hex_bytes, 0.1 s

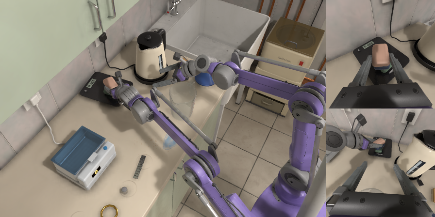R -23 1002 946, -78 58 24, 30 0 95, 80. L -242 1098 987, -44 53 73, 85 0 52, 51. Camera 1180, 0 79 61, 100 1 0

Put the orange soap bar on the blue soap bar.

800800800800800800000800800800800800800000
